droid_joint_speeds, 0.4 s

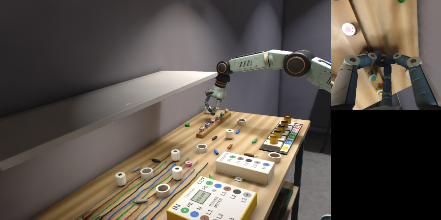R joints 7 45 45 9 61 35, 716 -61 66, 31 8 -95, 68 -71 17, 15, tips 0 -19 146, 7 4 141, -15 13 146. Torso joints 164. Base. Camera 114 1143 514, 58 -76 -30, -81 -58 -9

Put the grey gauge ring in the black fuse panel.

[0.11, -0.51, 0.77, 0.20, 0.06, -0.82, 1.00, 0.000, 0.000, 0.000, 0.000, 0.000, 0.000, 0.000, 0.000, 0.000, 0.000, 0.000, 0.000, 0.000]
